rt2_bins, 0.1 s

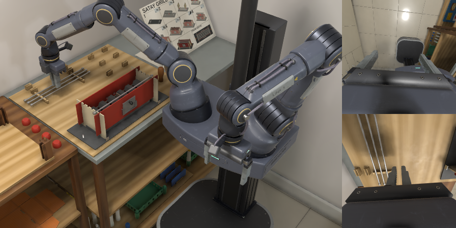R 302 -661 101, -1 0 -100, 0 100 0, 12. L 386 221 276, 0 0 -100, 0 -100 0, 110. Base. Camera 1134 625 1178, -59 -48 -64, -64 77 2

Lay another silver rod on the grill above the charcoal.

0 132 117 121 128 128 128 227 128 128 128 128 128 128 0 128 128 128
